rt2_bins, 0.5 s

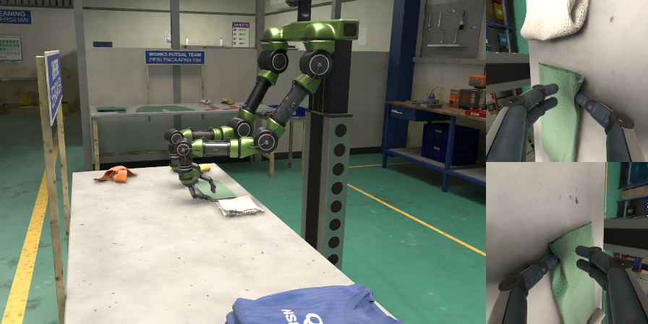R 502 -140 834, -70 1 -71, -71 4 70, 27, tips 0 -23 145, 12 21 147, -12 21 147. L 506 88 831, -71 1 -71, 71 -1 -71, 26, tips 0 22 145, 12 -21 146, -12 -21 146. Base. Camera 1030 1957 1441, -33 -91 -23, -94 34 1

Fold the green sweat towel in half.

0 140 128 132 128 128 128 198 128 129 129 128 128 128 128 128 128 141 128 132 128 128 128 204 128 128 128 128 128 128 128 128 128 128 128 128
